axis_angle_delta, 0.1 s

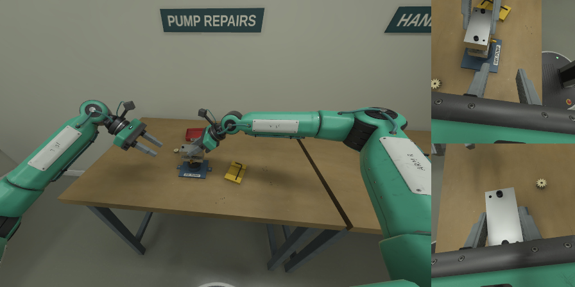R 604 47 940, 14 75 -65, 98 -18 0, 46. L 567 173 983, -13 -75 -65, -98 19 -1, 42. Camera 142 -7 1328, 78 -8 -62, -9 -100 0

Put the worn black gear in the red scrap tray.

right position: -0.7 -0.5 2.9; rotation: -0.15 -0.91 0.38 0.1; gripper: 3.6
left position: 0.6 -1.9 -0.4; rotation: 0.63 -0.78 0.05 0.1
